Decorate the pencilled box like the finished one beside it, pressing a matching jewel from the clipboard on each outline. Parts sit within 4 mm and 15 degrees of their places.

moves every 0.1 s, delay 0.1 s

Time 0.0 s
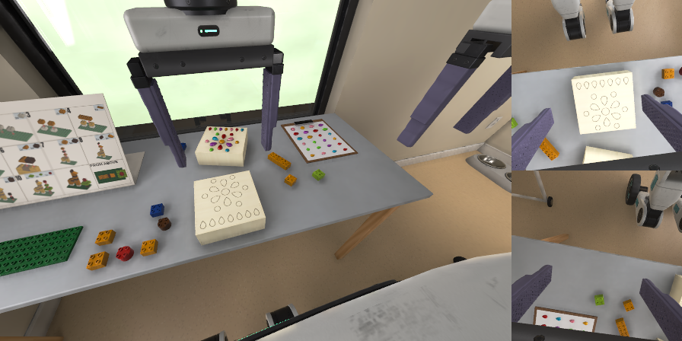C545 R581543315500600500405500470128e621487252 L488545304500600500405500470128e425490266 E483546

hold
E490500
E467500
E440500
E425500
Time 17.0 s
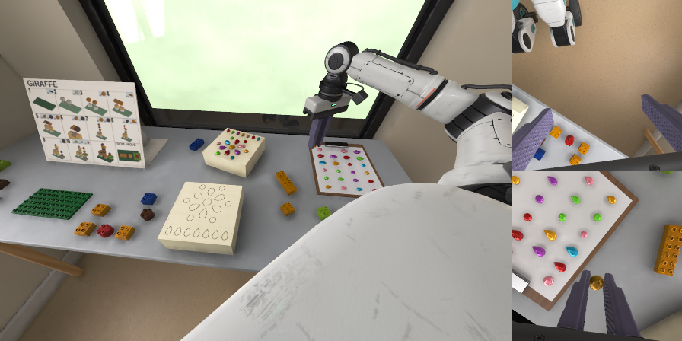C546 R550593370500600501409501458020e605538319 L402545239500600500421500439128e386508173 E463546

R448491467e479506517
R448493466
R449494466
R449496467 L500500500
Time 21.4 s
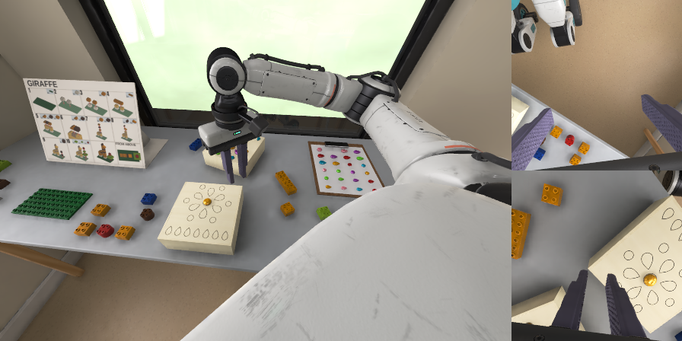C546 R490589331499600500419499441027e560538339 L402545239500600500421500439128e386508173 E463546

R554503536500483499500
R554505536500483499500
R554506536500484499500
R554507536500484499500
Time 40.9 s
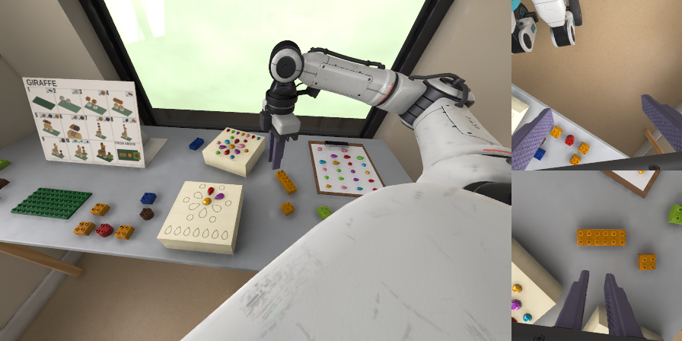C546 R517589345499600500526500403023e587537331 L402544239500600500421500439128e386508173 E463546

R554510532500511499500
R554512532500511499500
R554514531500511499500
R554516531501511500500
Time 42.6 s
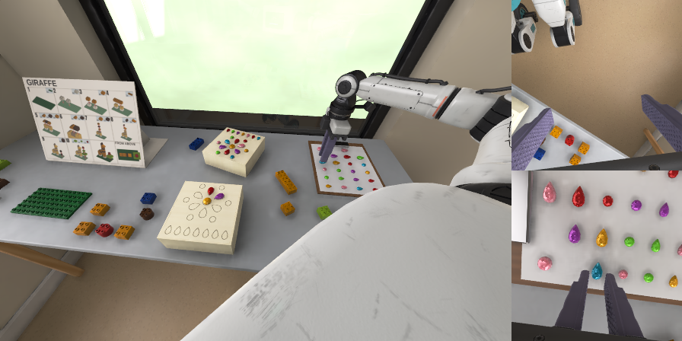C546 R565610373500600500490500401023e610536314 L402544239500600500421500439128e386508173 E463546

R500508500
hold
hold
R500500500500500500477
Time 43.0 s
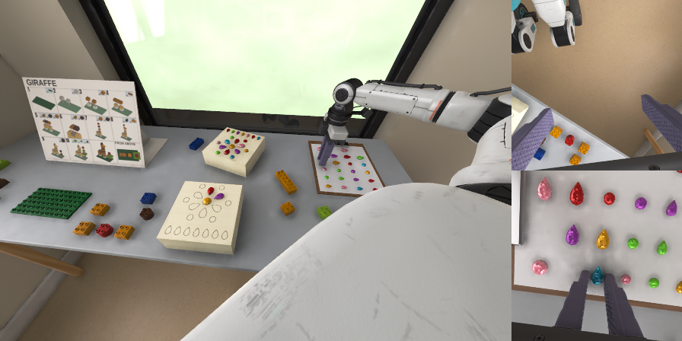C546 R565614373500600500490500401023e610536314 L402544239500600500421500439128e386508173 E463546

hold
hold
hold
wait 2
R500493500
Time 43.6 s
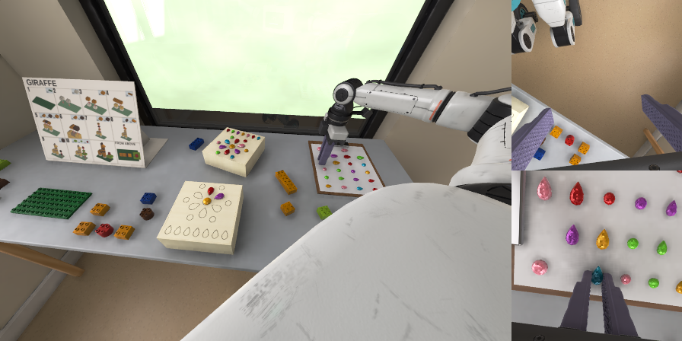C546 R565614373500600500490500401016e610536314 L402544239500600500421500439128e386508173 E463546

R498485499500499500500
R491473494500493500500
R481466487500485500500
R469466478500475499500
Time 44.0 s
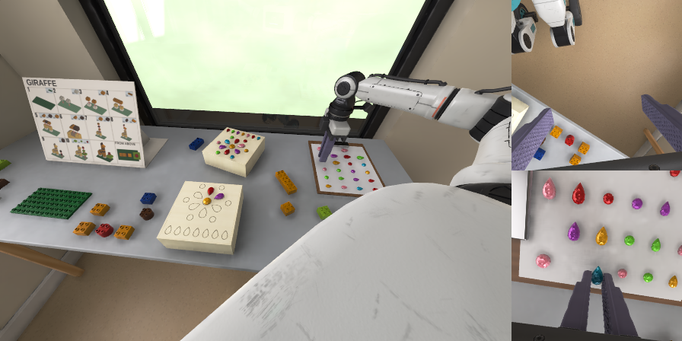C546 R563608372500600500494500400016e610535314 L402544239500600500421500439128e386508173 E463546

R459471472499467499500
R454477469499462500500
R452482467499460501500
R451486466499459500500e480501519 Le500501500
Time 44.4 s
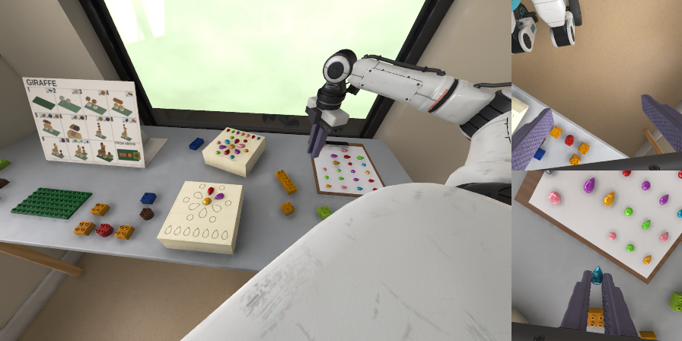C546 R547595361500600500540500408016e607536317 L402544239500600500421500439128e386508173 E463546

R450489466500459500500e475500522
R450491466500459500500e470499524
R450493465499459500500e465501524
R449494466499460501500
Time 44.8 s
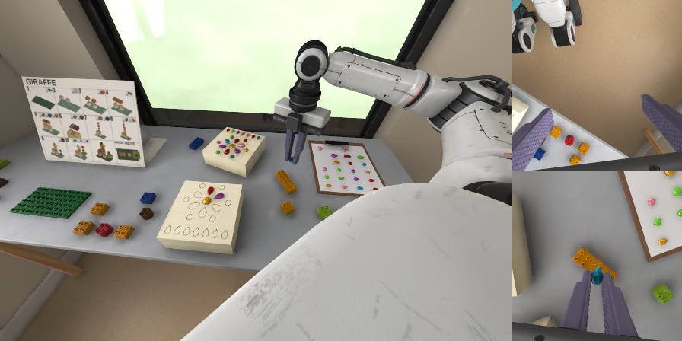C546 R526589346501600501586500449016e596536326 L402544239500600500421500439128e386508173 E463546

R450496466499460501500
R450498466499459500500
R449499465500459500500
R449501465500460501500e444501513
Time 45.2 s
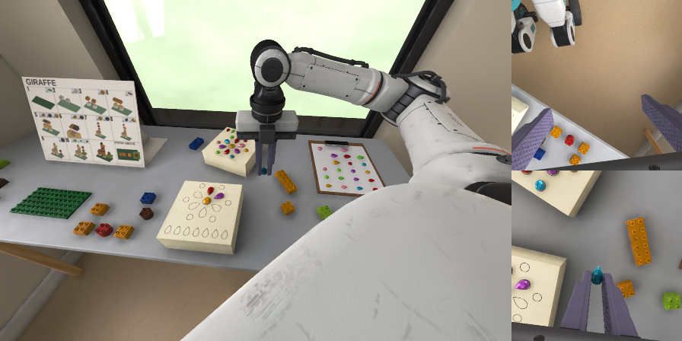C546 R504587331501600500600499509016e576537336 L402544239500600500421500439128e386508173 E463546

R451504466500460501500e445500508
R455508470499463501500e448502503
R461510474499467501500
R474512482500476501500
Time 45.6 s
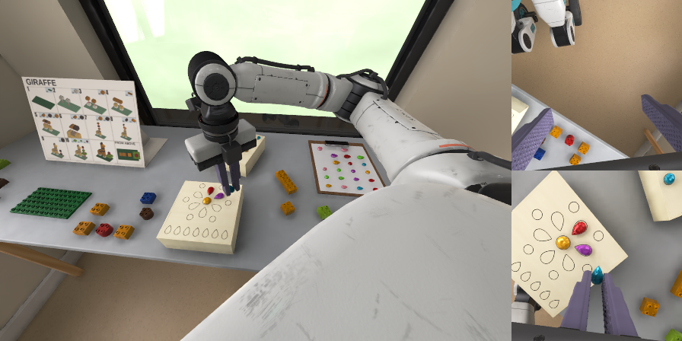C546 R483589316501600500577499564016e551538340 L402544239500600500421500439128e386508173 E463546

R486511491500485501500
R495506497500493501500
R499502499
R500501500500500500500
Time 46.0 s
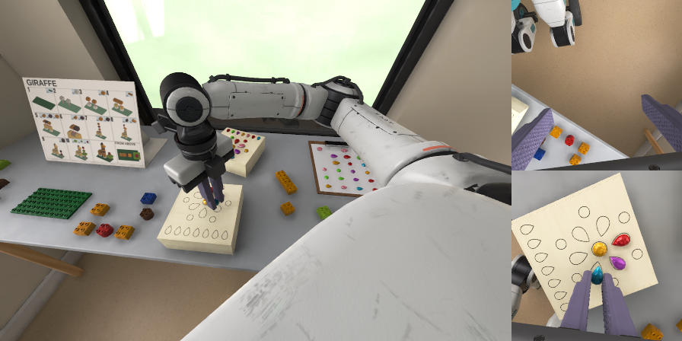C546 R475593311500600500558500581016e543540339 L402544239500600500421500439128e386508173 E463546

R500500500
R500501500
R500506500
R501513500
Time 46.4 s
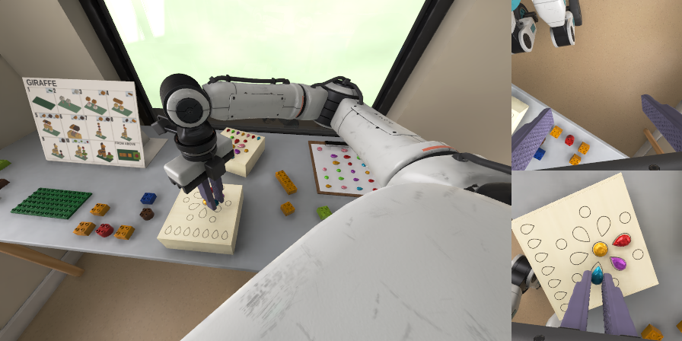C546 R475594311500600500558500582016e543540339 L402544239500600500421500439128e386508173 E463546

R501513500
R500511500
R500508500
R500506500
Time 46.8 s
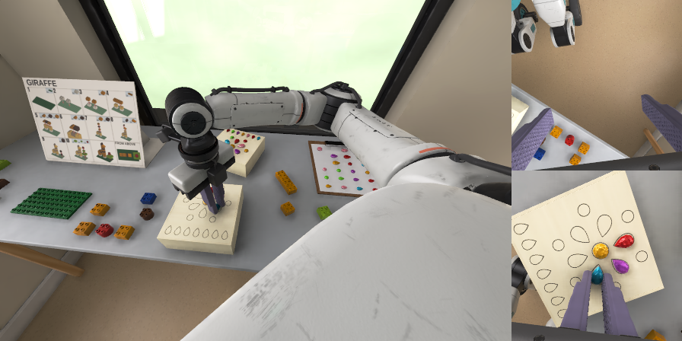C546 R475599311500600500558500582016e544543339 L402544239500600500421500439128e386508173 E463546

hold
hold
R500503500499500500510
R500503500500500500507
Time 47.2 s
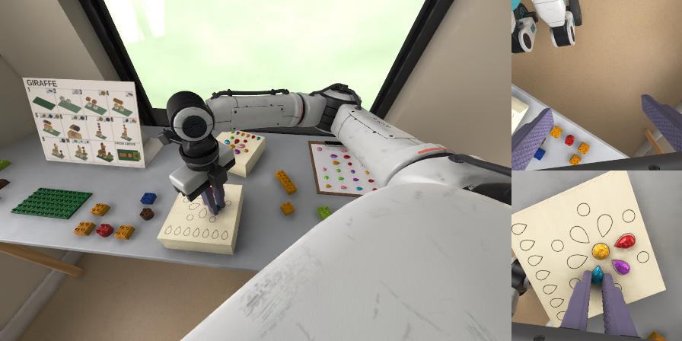C546 R475599311500600500558500582016e544543339 L402544239500600500421500439128e386508173 E463546

R500503500500500500500
hold
R500500500
R500494500
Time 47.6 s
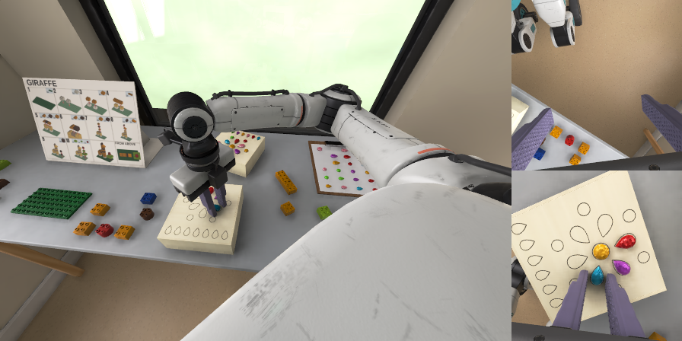C546 R475600311500600500558500582023e544543339 L402544239500600500421500439128e386508173 E463546

R502485502500501500500
R515477510500506500500
R531475518500513500500
R544481526500522500500
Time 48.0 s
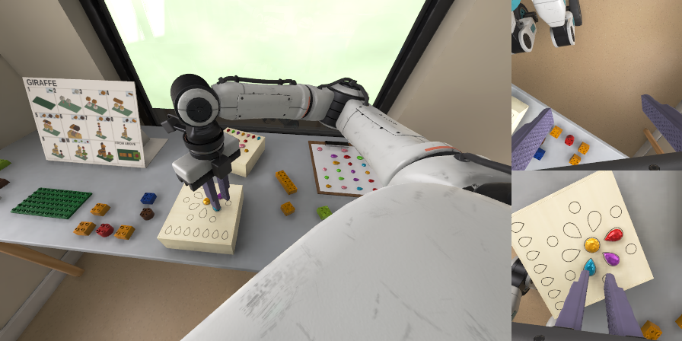C546 R480593314500600500563500578023e547541340 L402544239500600500421500439128e386508173 E463546

R553489531500530500500
R556495533500534500500e565493489
R556498533499536499500
R556500533499537499500
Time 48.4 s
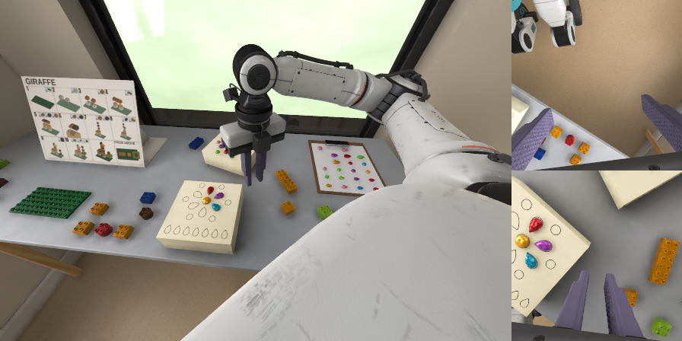C546 R502587327499600500591501542023e572536337 L402543239500600500421500439128e386507173 E463546

R557502534500537499500
R557504534500536499500e549495470
R556505533500536499500
R556506533501536499500
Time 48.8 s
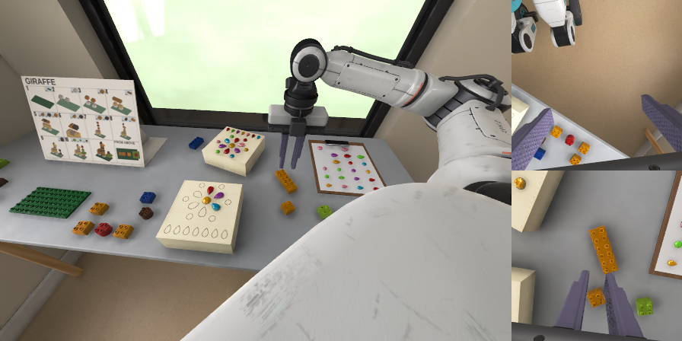C546 R527588342499600499599501487023e596536326 L402543239500600500421500439128e386508173 E463546

R556508533501536499500
R555508534500537500500
R556509533500537500500
R556510533500536499500
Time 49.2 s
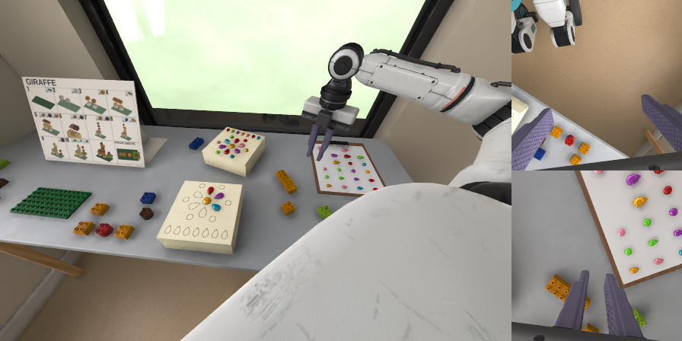C546 R551592357499600499577500436023e610534314 L402544239500600500421500439128e386508173 E463546

R555511533500536499500
R554514533501536499500
R554515532501536499500
R549517530501533499500
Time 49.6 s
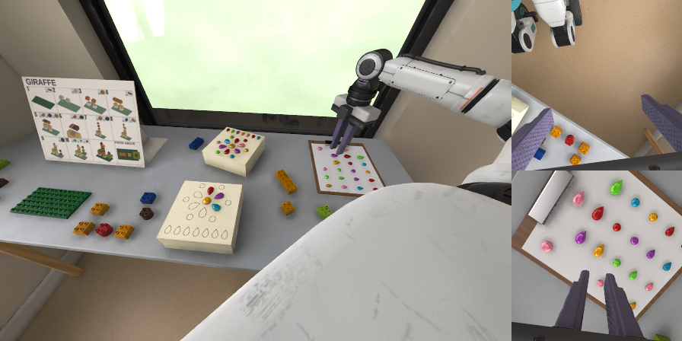C546 R575597371500600499532500405023e615533308 L402544239500600500421500439128e386508173 E463546

R542519526501529499500
R528518518501521499500
R514515510500513500500
R504508504500506500500
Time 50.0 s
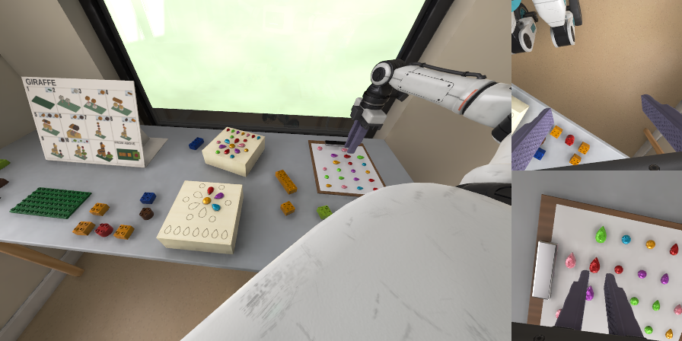C546 R591605380500600500493500400023e614533309 L402544239500600500421500439128e386508173 E463546

hold
hold
hold
hold
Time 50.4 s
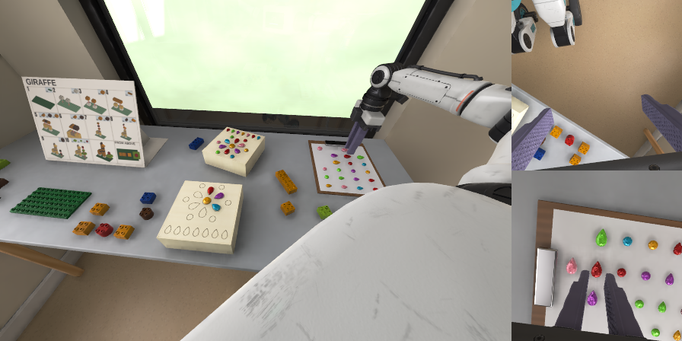C546 R592606381500600500490500400023e614534309 L402544239500600500421500439128e386508173 E463546

hold
R500509501
R500518501
R499518500
R499513500
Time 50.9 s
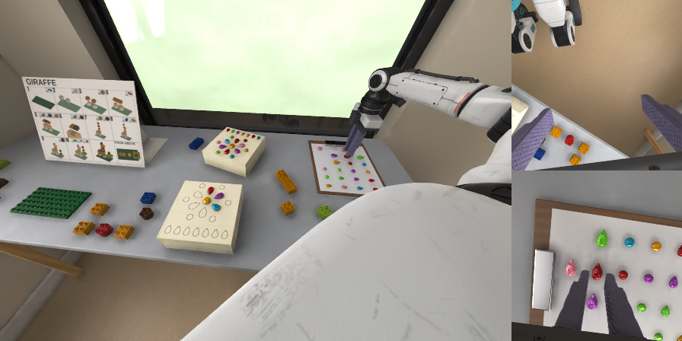C546 R592610381500600500490500400023e613534310 L402544239500600500421500439128e386508173 E463546

R499508500
hold
hold
R500500500501500500477
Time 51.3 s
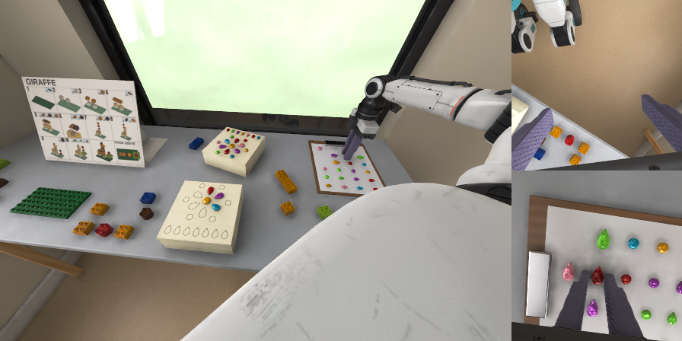C546 R592614381500600500490500400023e613534310 L402544239500600500421500439128e386508173 E463546

hold
hold
hold
hold
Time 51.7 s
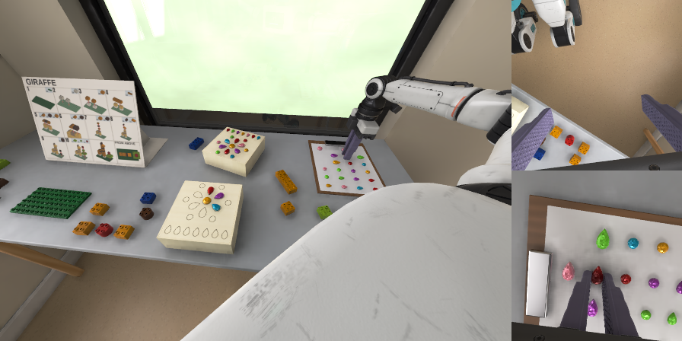C546 R592614381500600500490500400016e613534310 L402544239500600500421500439128e386508173 E463546

hold
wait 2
R500492500
R498483498
R487473492500497500500
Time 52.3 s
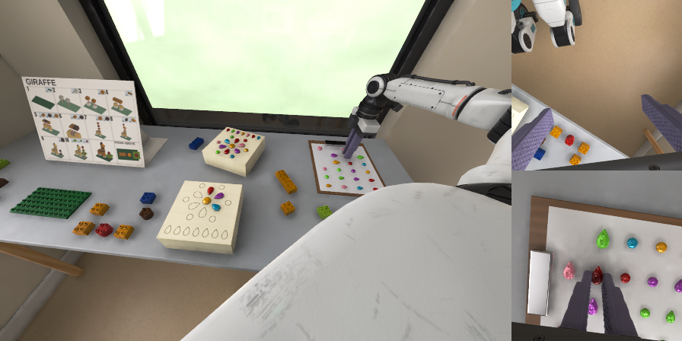C546 R592611381500600500490500400016e613534310 L402544239500600500421500439128e386508173 E463546

R475467485499493500500
R462469478499488500500
R452474472499484500500
R448480469499481500500
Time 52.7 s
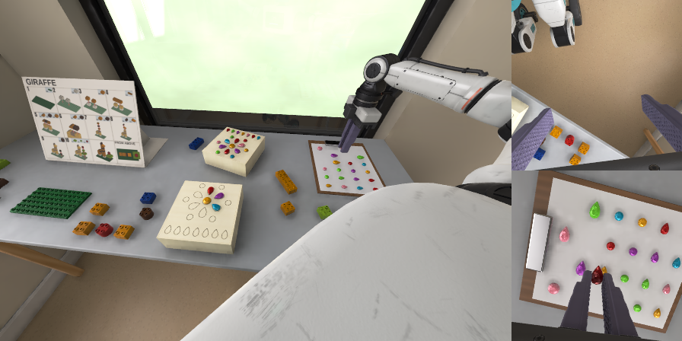C546 R579599374500600501504501400016e615533308 L402544239500600500421500439128e386508173 E463546

R446484469499480501500
R444487468499480501500
R444490467499480500500
R444492467499480500500
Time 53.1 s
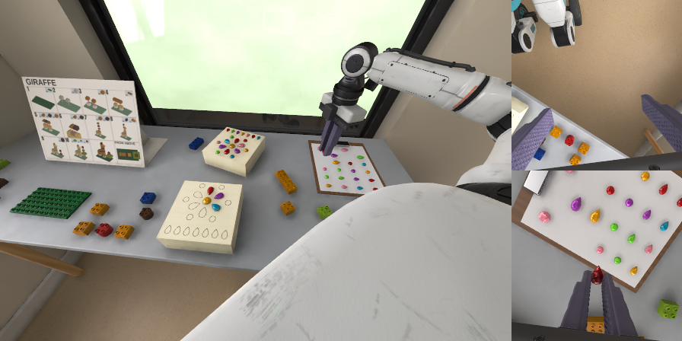C546 R556591360500600501533500406016e613533310 L402544239500600500421500439128e386508173 E463546

R444492468499480501500e478504524
R444493468499480501500e473502527 Le500498499
R444495468500480501500e467502530
R444496468500480500500e461503530
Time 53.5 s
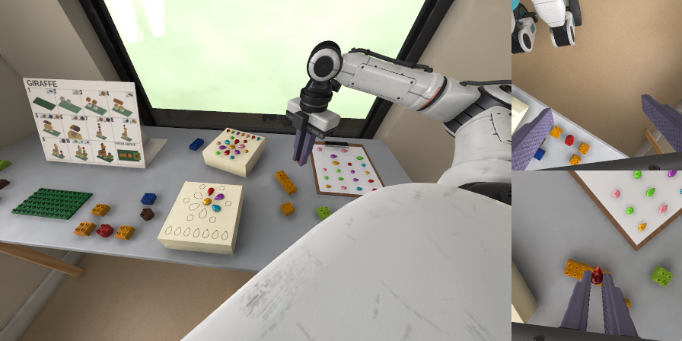C546 R531589345500600500560500420016e603536321 L402544239500600500421500439128e386508173 E463546

R445497467499480500500
R445498467499480500500
R444499467499480501500
R444499468500480501500
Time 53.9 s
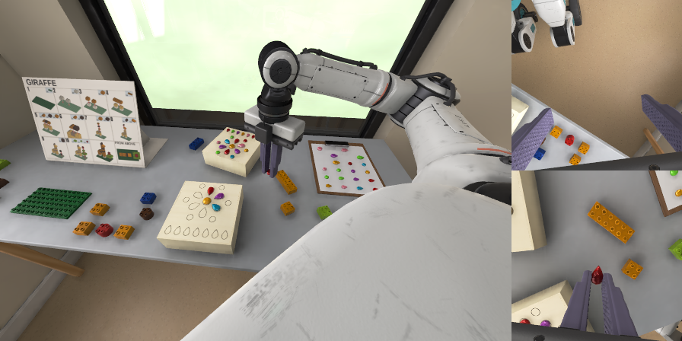C546 R507587331501600500581499442016e583537333 L402544239500600500421500439128e386508173 E463546

R444501468500480501500e439498514
R444503468500480501500
R445504468500481501500
R449507470499482501500
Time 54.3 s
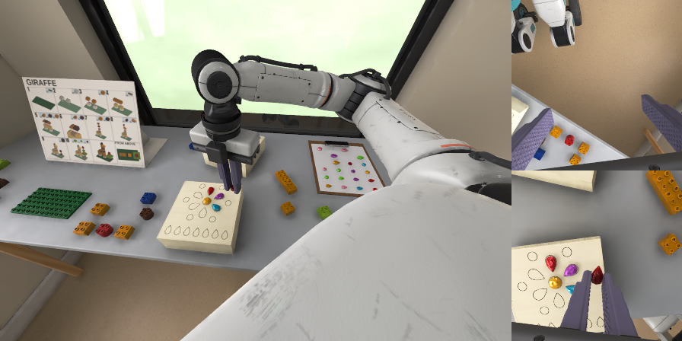C546 R483588317501600500595499469016e555537340 L402544239500600500421500439128e386508173 E463546

R455510474499484501500
R469511483500488501500
R483511491500493501500
R494506497500497501500
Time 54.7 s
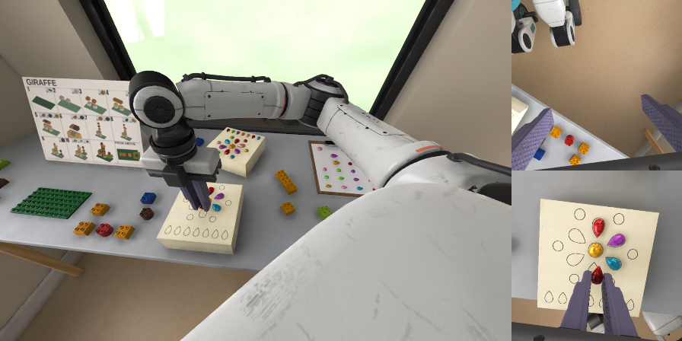C546 R467592307501600500599499489016e534539338 L402544239500600500421500439128e386508173 E463546

R499502499
hold
hold
R500507500
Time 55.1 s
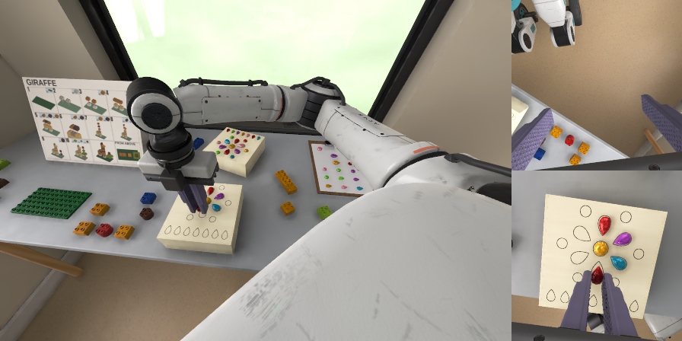C546 R466593306500600500600500491016e533540337 L402544239500600500421500439128e386508173 E463546

R500513500
R500514500
R500511500
R500508500
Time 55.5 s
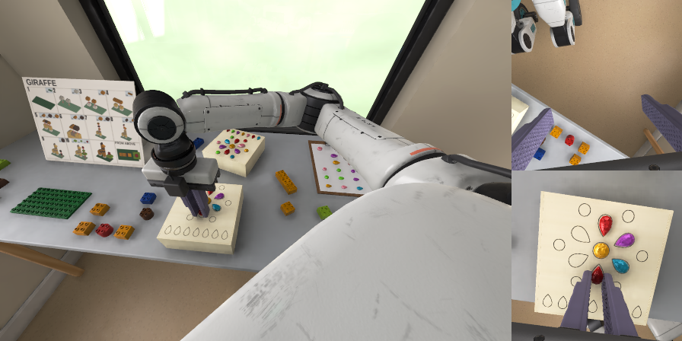C546 R466598306500600500600500491016e533542337 L402544239500600500421500439128e386508173 E463546

R500505500
R500503500
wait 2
R500503500500500500510
R500503500500500500507
hold
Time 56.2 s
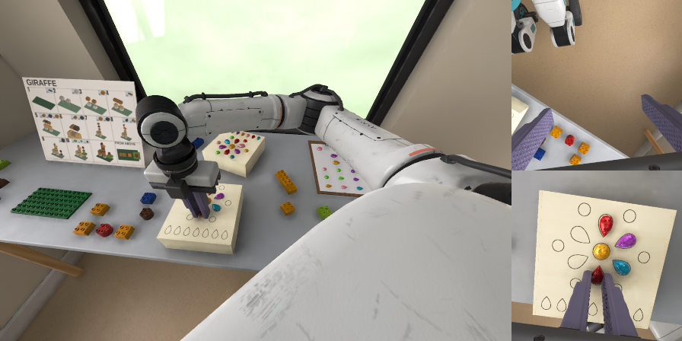C546 R466599306500600500600500491016e533543337 L402544239500600500421500439128e386508173 E463546

hold
hold
hold
R500498500
R500492500
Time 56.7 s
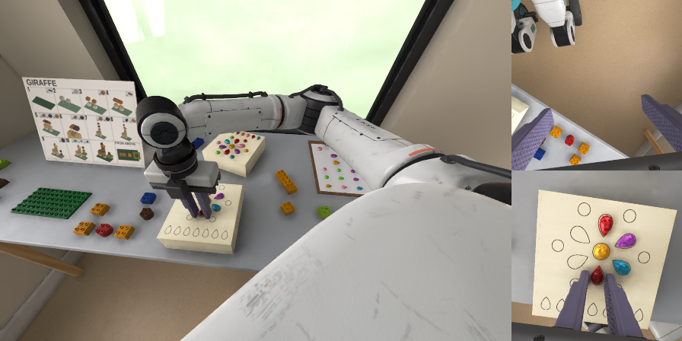C546 R466600306500600500600500491023e533543337 L402544239500600500421500439128e386508173 E463546

R507483504
R519476512
R532477522500502500500e536486507
R543484529500505500500
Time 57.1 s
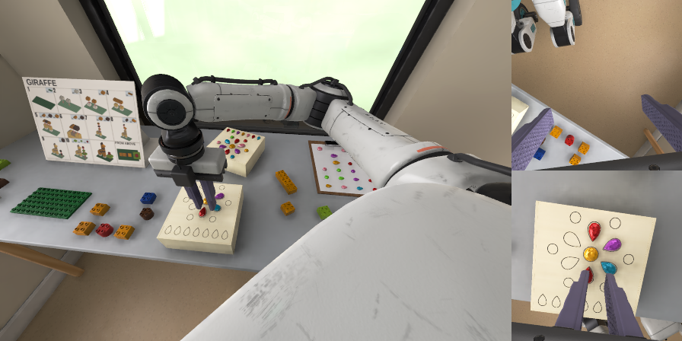C546 R471592310500600500600500491023e537540338 L402544239500600500421500439128e386508173 E463546

R549491533500509500500
R551495533499514499500
R551498533499517499500
R552500533500519499500
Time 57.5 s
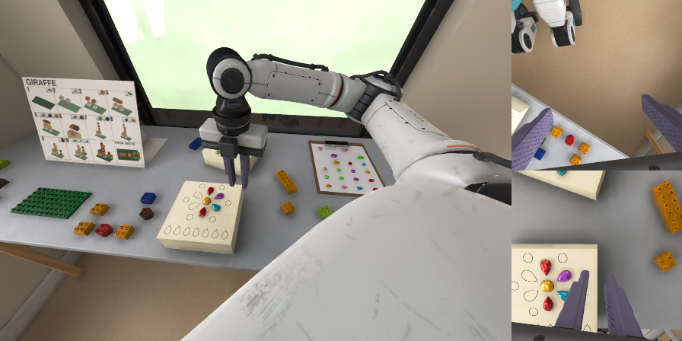C546 R492588324499600500597500474023e561538339 L402544239500600500421500439128e386508173 E463546

R552501534500520499500
R551502534500520499500
R551503534501520500500
R551504534501520500500
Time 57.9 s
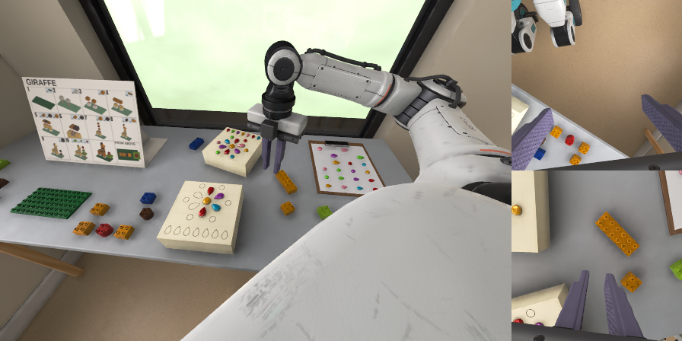C546 R515588339499600499585500447023e585538332 L402544239500600500421500439128e386508173 E463546

R551505534500520499500
R550506533500520499500
R551506533500520499500
R551506534500520499500
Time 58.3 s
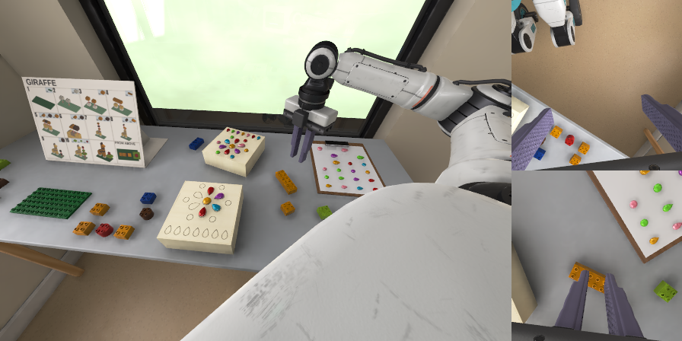C546 R537591354500600500564500424023e602536322 L402544239500600500421500439128e386508173 E463546

R551507534501520500500
R551509533501519500500
R550510533501519499500
R550511533500520499500
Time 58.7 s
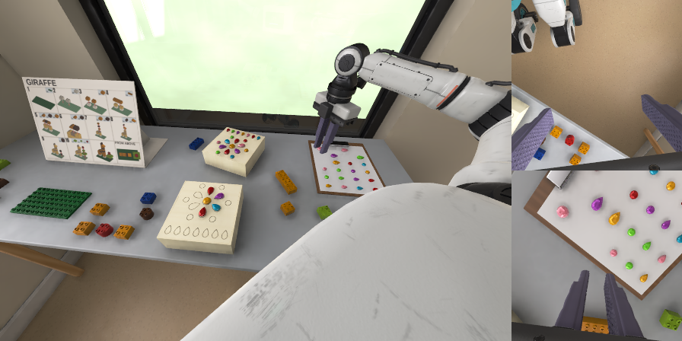C546 R559594369499600500539500408023e610535314 L402544239500600500421500439128e386508173 E463546

R550511534500520500500
R550513533501520500500
R546515531501519499500
R541517528501517499500
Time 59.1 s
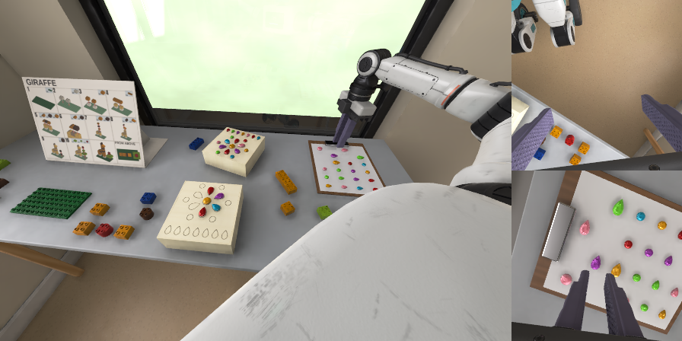C546 R581599383499600499509500400023e610535314 L402544239500600500421500439128e386508173 E463546

R531517522501514499500
R518514513501510499500
R507510507501505499500
hold
